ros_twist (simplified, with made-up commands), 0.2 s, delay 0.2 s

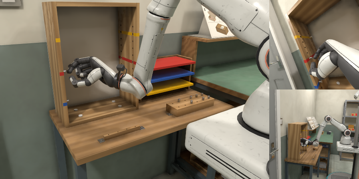R 694 335 218, 34 91 -24, 84 -18 50, 6, tips 24 47 155, 25 86 159, 9 62 105, -14 57 94, -31 56 84. Base. Camera -180 561 480, 80 -49 -35, -52 -85 0

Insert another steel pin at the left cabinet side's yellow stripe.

twist: {linear: {x: -0.061, y: -0.144, z: -0.030}, angular: {x: -0.61, y: -0.26, z: 0.15}}
gripper: {position: 0.004}
thumb: {thumb_x: 0.000, thumb_y: 0.000, thumb_z: 0.000}
index: {index_x: 0.000, index_y: 0.000, index_z: 0.000}
middle: {middle_x: 0.000, middle_y: 0.000, middle_z: 0.000}
ring: {ring_x: 0.000, ring_y: 0.000, ring_z: 0.000}
little: {little_x: 0.000, little_y: 0.000, little_z: 0.000}
cmd_vel: {linear: {x: 0.000, y: -0.002}, angular: {z: -0.01}}
